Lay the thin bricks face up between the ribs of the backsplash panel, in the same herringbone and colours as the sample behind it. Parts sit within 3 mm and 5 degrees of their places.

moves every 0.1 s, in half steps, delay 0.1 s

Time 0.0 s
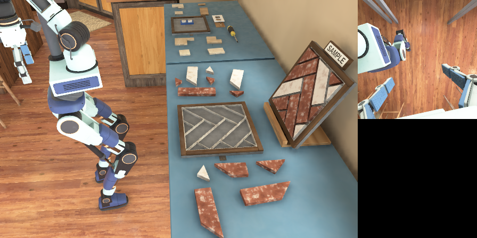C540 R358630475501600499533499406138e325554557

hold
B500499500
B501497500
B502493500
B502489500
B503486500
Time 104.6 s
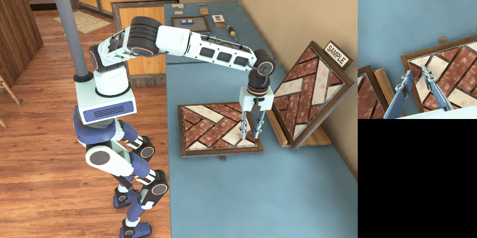C540 R556679443499600501400499494031e471584443

R500500500500500500510
R500500500500500500508
hold
hold
hold
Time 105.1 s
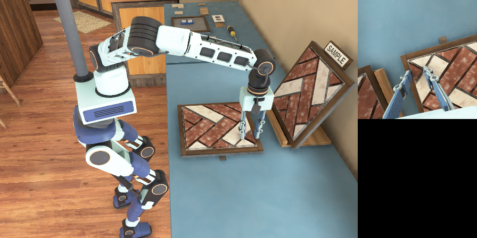C540 R556679443499600500400499494039e471584443

hold
R500472500
R500438500500500500540
R496404502500500500540
R492386506500500500540
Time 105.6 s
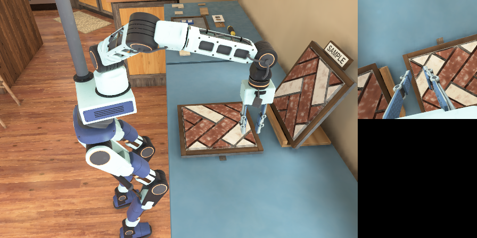C540 R556670443499600500400499494042e470582444

R484376509500498500540
R473382513500498500531
R455418520
R443458527
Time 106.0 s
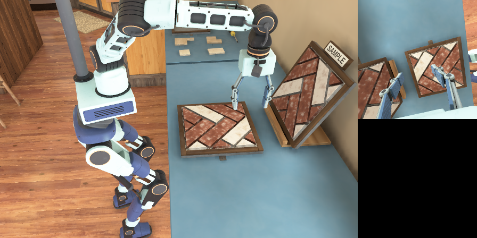C540 R551644445500600500400500494091e464572449

R451488523
R467498514
R484502507
hold
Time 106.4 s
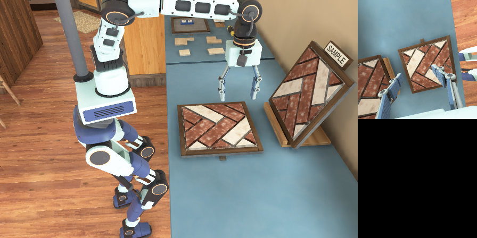C540 R542641449500600500400500494090e454564451

hold
R500500500
hold
hold
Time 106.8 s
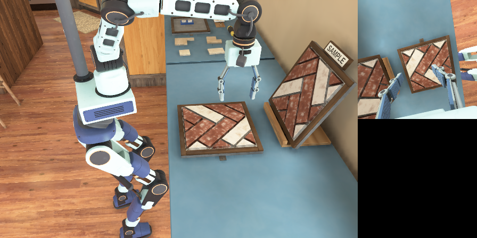C540 R542641449500600500400500494090e454564451

hold
hold
hold
hold
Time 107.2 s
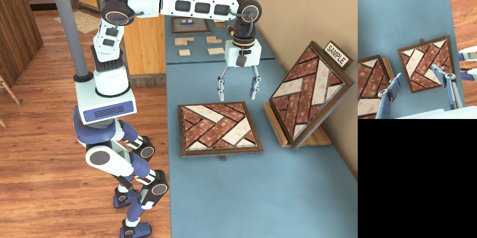C540 R542641449500600500400500494090e454564451

hold
hold
hold
hold
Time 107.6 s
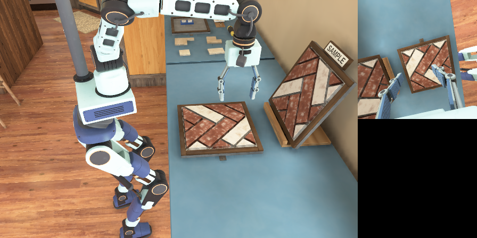C540 R542641449500600500400500494090e454564451

done
